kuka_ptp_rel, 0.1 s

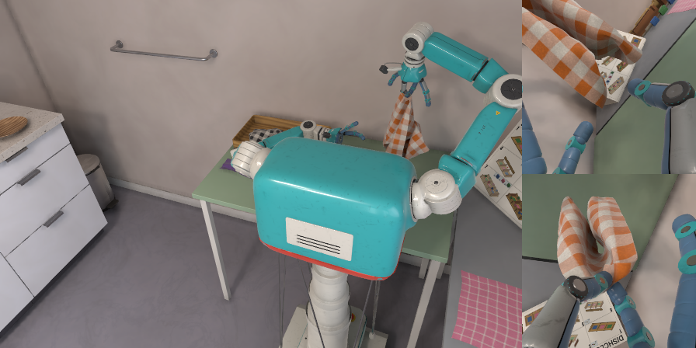R joints 118 52 -66 94 110 -102 99, 432 -124 438, 26 3 -97, 86 -46 22, 0, tips 0 -5 124, 75 0 122, 0 6 122, -75 0 122. L joints 42 38 -41 93 138 -50 2, 446 30 193, -10 -99 0, -98 10 -14, 50, tips 0 32 123, 96 0 108, 0 -32 123, -96 0 108. Torso joints 424. Base. Camera -833 -241 1095, 68 38 -62, 42 -90 -9

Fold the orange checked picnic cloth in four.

R: PTP_REL {A1 -0.22, A2 0.26, A3 0.32, A4 0.38, A5 -0.05, A6 0.10, A7 -1.15}
L: PTP_REL {A1 0.23, A2 -0.29, A3 -0.04, A4 -0.20, A5 -0.48, A6 -0.09, A7 -0.71}
L: GRIP(50.4)
